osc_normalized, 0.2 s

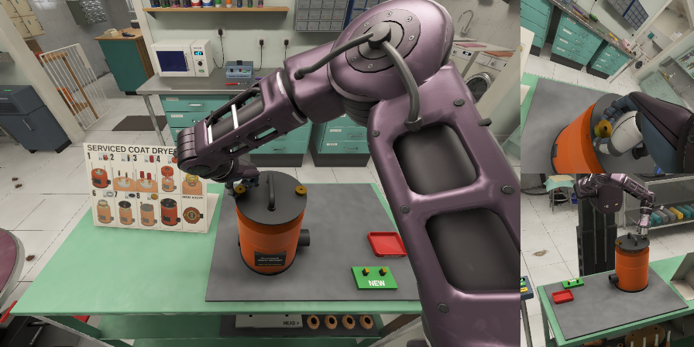R 494 13 282, 0 0 -100, 72 -69 0, 25, tips 13 19 104, 20 57 106, 5 58 105, -8 34 55, -18 33 50. Base. Camera 134 -7 653, 75 -6 -66, -8 -100 0

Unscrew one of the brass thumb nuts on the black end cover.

[-0.004, 0.001, -0.004, -0.006, 0.006, -0.424, 0.53, 0.001, 0.016, 0.000, 0.000, -0.006, 0.000, 0.000, -0.016, 0.000, 0.000, 0.000, 0.000, 0.000, 0.000, 0.000, 0.000, 0.000, 0.000]
